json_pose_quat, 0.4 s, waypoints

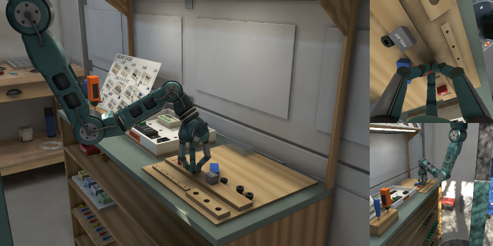R 458 -195 886, 0 0 -100, -50 86 0, 6, tips 0 -11 152, 8 5 151, -12 7 152. Base. Camera -148 -1057 1389, 52 79 -32, 83 -56 -1
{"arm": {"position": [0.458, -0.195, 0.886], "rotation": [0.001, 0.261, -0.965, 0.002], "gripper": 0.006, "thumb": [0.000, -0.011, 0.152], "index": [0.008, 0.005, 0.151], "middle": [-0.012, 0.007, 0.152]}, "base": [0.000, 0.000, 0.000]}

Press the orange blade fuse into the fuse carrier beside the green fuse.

{"arm": {"position": [0.458, -0.195, 0.893], "gripper": 0.011, "thumb": [0.000, 0.010, 0.139], "index": [-0.013, -0.008, 0.135], "middle": [0.013, -0.008, 0.133]}}
